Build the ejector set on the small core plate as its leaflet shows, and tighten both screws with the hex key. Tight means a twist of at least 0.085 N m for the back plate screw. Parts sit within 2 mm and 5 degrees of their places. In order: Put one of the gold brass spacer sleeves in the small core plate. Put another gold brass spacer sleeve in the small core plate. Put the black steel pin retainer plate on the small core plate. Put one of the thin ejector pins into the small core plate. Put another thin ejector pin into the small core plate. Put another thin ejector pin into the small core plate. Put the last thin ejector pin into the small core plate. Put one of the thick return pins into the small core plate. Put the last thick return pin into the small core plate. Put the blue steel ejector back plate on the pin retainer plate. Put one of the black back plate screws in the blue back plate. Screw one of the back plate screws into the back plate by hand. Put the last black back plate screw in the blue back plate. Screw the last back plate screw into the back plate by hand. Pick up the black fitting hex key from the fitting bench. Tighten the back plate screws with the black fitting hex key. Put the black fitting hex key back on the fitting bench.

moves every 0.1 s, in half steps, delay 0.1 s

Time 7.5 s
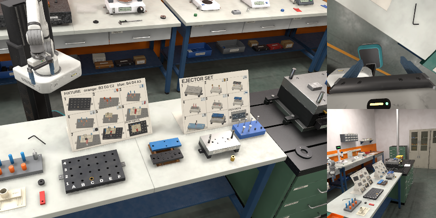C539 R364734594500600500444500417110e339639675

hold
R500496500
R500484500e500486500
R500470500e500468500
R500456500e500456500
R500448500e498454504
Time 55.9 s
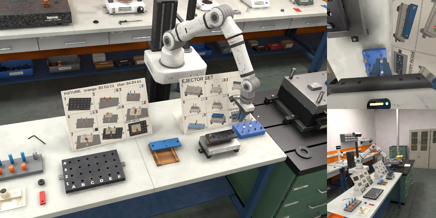C539 R629766573500600500466499594008e585643622

R500460500
R500428500
R497410496
R480412477
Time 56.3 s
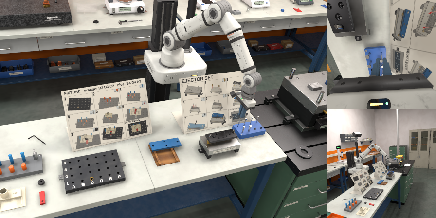C539 R629754572500600500466500594008e581637627

R458428454
R440454432
R432474421
R429486419
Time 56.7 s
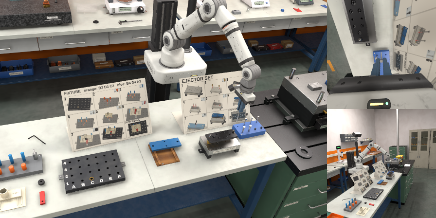C539 R618743560500600501466499594008e574635624

R427486418
R427484418
R427486418
R430492420498500499500
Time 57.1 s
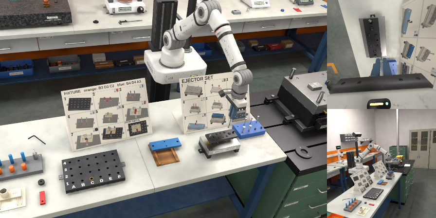C539 R604740543500600501466499594008e567638616

R436502427
R455514448
R474524471
R491520491
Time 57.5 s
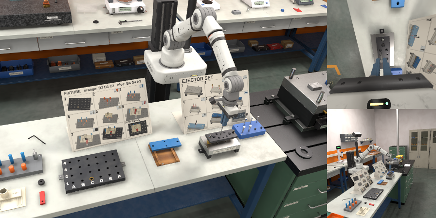C539 R594742532501600500466500594008e563644609

hold
R500500500
hold
hold
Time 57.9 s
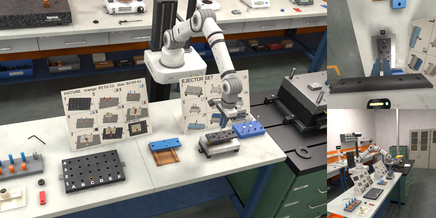C539 R594743531500600500466500594008e563644608

R499504502
R497508501
R498510499
R500510500
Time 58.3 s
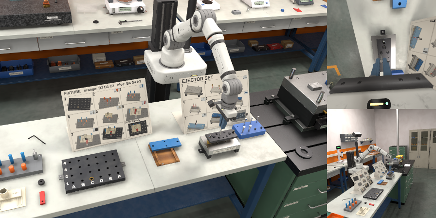C539 R594745531500600500466500594008e563645608

R500510500
R499510502
R500506500
hold
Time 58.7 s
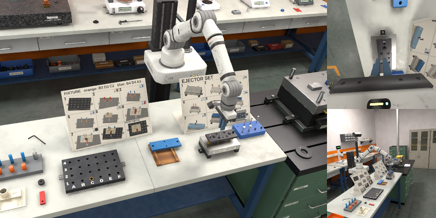C539 R594747531500600500466500594008e563645607

hold
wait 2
R499514502
R499528502
R500538500
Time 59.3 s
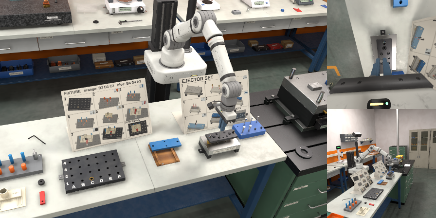C539 R594749531500600500466500594008e564646607

R500540500
R499544502
R499546502
R499538502
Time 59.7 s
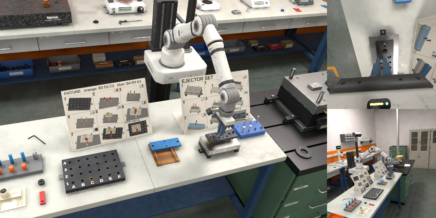C539 R594758531500600500466500594008e565650604

R499528502
hold
hold
R499500502
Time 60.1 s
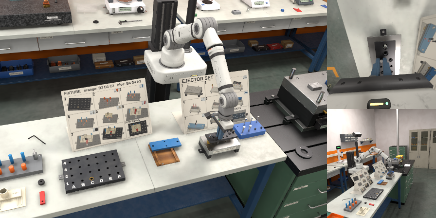C539 R594762531501600500466500594008e565652603

hold
R499500502501500503512
hold
hold
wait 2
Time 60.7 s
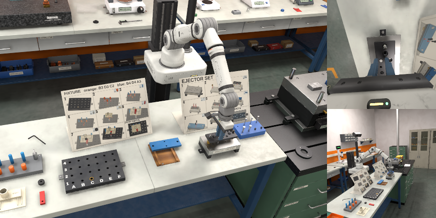C539 R594762531500600500466500594020e565652603

hold
R500482500
R504464504
R521444520
R540438540
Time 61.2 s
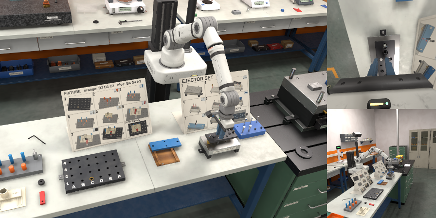C539 R594757532500600500466500594020e565649606

R562460558
R575494574
R581518579
R581522579
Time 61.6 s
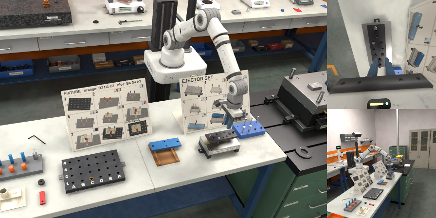C539 R607752545499600500466500594020e572642614

R579524578
R579526578
R580526576501500498500
R580524576
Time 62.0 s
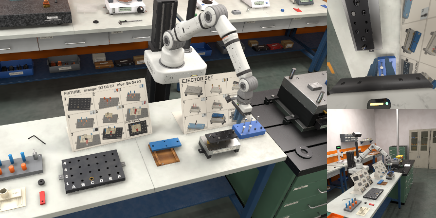C539 R623757561499600500466500594020e581642620

R573526573
R564532564
R540534540
R517532515
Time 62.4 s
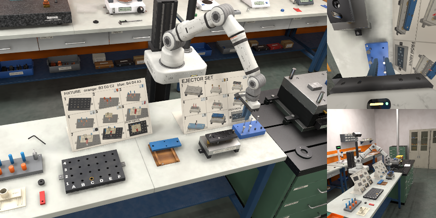C539 R637763575500600500466500594020e589644625

R503518504
R500508500
hold
hold
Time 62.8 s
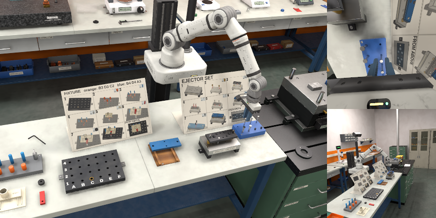C539 R638766576500600500466500594020e590645624

R498498499500500500480
hold
hold
hold
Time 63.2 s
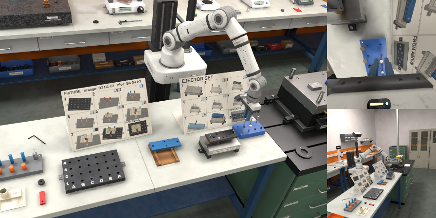C539 R638766576500600500466500594010e590645624

hold
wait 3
R500482500
R502460501
R500428500
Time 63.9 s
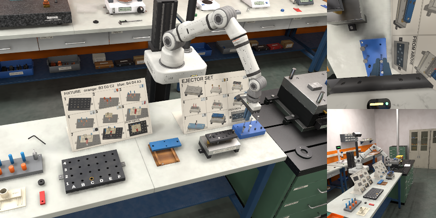C539 R638764576500600500466500594008e589643625

R495410497
R468420475
R438444451
R415466433
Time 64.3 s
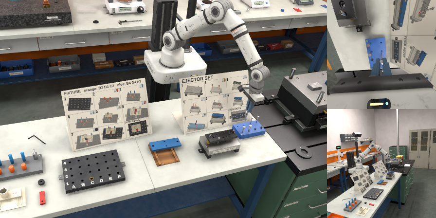C539 R634748573500600500466500594008e582636628

R411474428
R408480429
R408480429
R408480429
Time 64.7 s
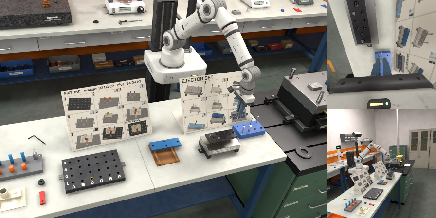C539 R616743558500600500466500594008e572635622

R408480429
R410486430
R416494435
R438510453
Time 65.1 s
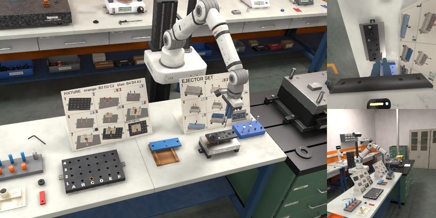C539 R598740543500600501466500594008e563637615

R464524473
R488520489
R497508496498502499500
hold
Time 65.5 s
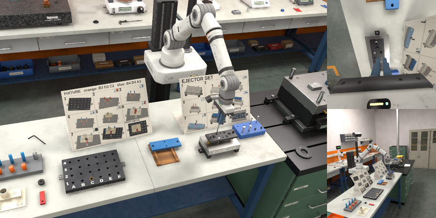C539 R591743538500600500466500594008e562639612

hold
hold
hold
hold
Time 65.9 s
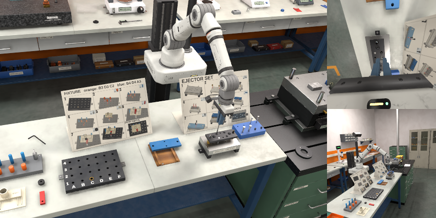C539 R591743538501600500467500594008e561639613

R502498501
hold
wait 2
R500500500
R500504500
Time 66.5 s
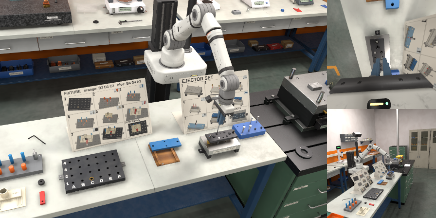C539 R592743538501600500467500594008e562639613

R500508500
R499512502
R499512502
R500512500
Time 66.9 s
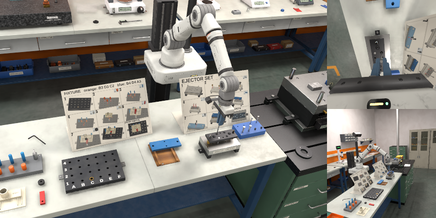C539 R592745538501600500467500594008e562640612

R500510500
hold
hold
hold
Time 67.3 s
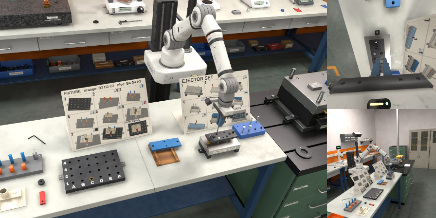C539 R592747538501600500467500594008e562640612

R500514500
R500528500
R500538500
R500540500
R499544502
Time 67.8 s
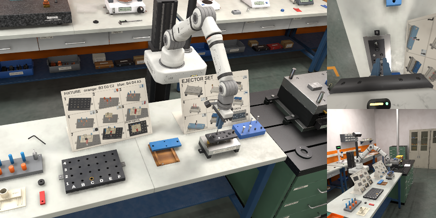C539 R592752538500600500467500594008e563643609

R499546502
R500538500
R500528500
R500512500499500502500
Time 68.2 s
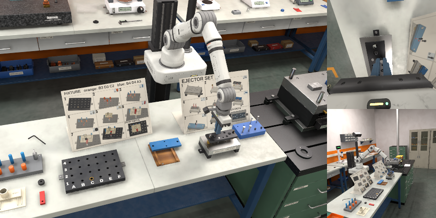C539 R592761538500600500467500594008e564647606

hold
hold
hold
R499500502500500500512
hold
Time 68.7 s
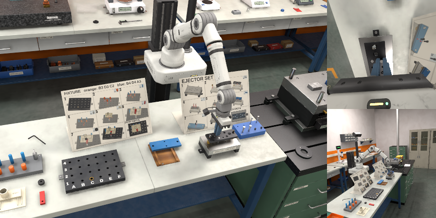C539 R592762538500600500467500594008e564647606

hold
R500498500
hold
hold
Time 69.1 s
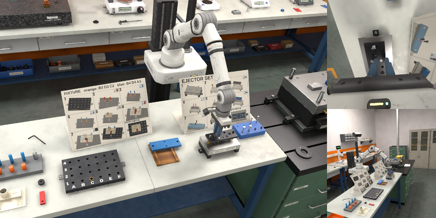C539 R592762538500600500467500594020e564647606

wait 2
R502482501
R508464506
R535454524
R562460545
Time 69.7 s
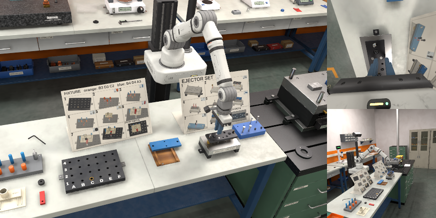C539 R594756540500600500467500594020e565644609

R586482561
R592502566
R595516568
R595516568
